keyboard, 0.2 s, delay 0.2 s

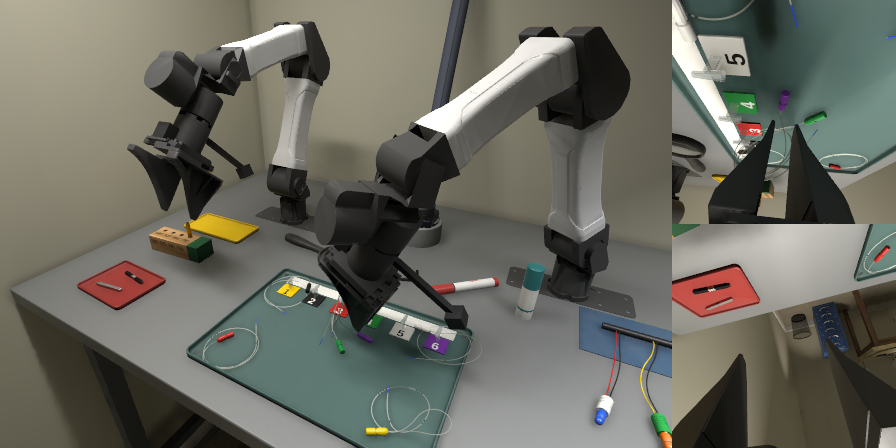R -268 273 594, -35 74 -57, 84 -3 -55, 75. L 36 385 436, -36 89 27, -62 -2 -78, 18. Camera 422, 0 46 89, 100 1 0

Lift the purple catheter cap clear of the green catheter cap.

L> d2 f8 w1
